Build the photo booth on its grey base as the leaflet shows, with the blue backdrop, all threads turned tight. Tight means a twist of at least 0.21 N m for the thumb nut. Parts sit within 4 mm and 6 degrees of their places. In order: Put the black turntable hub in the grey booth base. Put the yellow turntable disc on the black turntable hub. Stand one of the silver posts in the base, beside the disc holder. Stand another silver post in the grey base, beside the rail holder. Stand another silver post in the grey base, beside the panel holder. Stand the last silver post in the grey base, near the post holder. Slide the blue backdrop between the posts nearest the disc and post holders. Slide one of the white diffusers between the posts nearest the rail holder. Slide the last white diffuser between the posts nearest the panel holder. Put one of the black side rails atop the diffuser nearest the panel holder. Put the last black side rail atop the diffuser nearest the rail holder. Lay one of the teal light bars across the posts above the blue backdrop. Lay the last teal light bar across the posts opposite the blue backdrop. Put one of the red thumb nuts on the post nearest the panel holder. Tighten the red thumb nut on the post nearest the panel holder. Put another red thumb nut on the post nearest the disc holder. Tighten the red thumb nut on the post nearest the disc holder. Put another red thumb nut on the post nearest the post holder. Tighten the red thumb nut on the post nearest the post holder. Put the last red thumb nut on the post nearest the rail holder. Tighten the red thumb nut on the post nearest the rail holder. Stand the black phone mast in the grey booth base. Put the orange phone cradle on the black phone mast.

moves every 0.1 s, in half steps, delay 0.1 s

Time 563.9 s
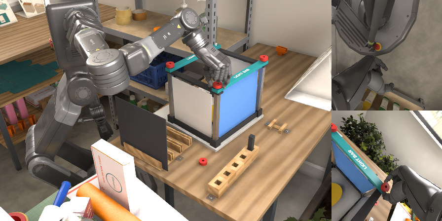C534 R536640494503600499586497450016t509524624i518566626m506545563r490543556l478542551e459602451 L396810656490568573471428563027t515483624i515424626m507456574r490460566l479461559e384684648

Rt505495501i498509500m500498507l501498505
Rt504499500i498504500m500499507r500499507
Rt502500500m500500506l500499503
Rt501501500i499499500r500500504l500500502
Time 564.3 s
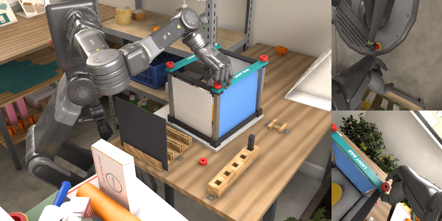C534 R536640494503600499586497450025t514519624i516575625m506543571r490540563l479539556e459602451 L396810656490568573471428563027t515483624i515424626m507456574r490460566l479461559e384684648

Rl500500502
Rr500500502
Rt501500500l500500502
hold
R501484504t501498500i500502500l500500502
R501460504t500498500
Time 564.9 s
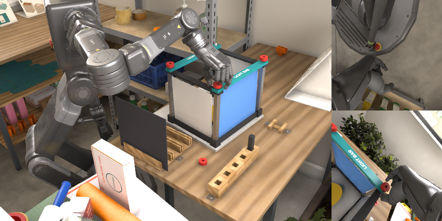C534 R536640494503600499586497450024t515519624i515574625m506543574r490540566l478539559e459602451 L396810656490568573471428563027t515483624i515424626m507456574r490460566l479461559e384684648

R506444501500498500500
R511442495500494500500
R520460488500484500500
R527482481500472502500
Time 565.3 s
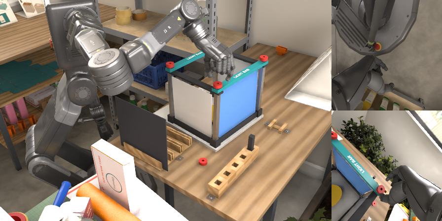C534 R536631494503600499587497451027t515518624i515576625m506543574r490540566l478539560e460603451 L396810656490568573471428563027t515483624i515424626m507456574r490460566l479461559e384684648

R531502476500464502500
R536512471500460500500
R536518471500458498500
R534522470500458498500
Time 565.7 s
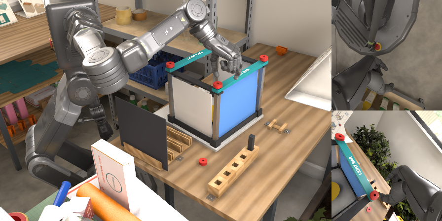C534 R542630489502600499596498471027t515517624i515576625m506543574r490540566l478539560e457601450 L396810656490568573471428563027t515483624i515424626m507456574r490460566l479461559e384684648

R530526474500458500500
R523530477500460500500
R513534480500460500500
R504536482500460500500
